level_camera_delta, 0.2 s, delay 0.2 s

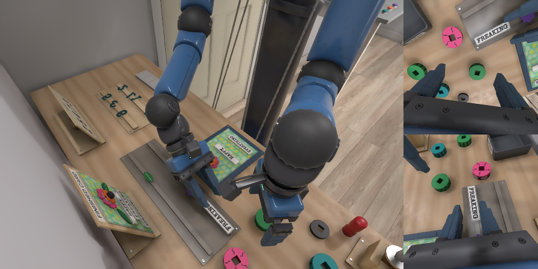R 32 495 253, 48 68 -55, -75 0 -66, 34. L 132 438 188, 0 100 -1, -6 0 100, 94. Camera 556, 2 74 67, 100 -3 0

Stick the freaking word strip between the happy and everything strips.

R498499495500500500500 L500500501
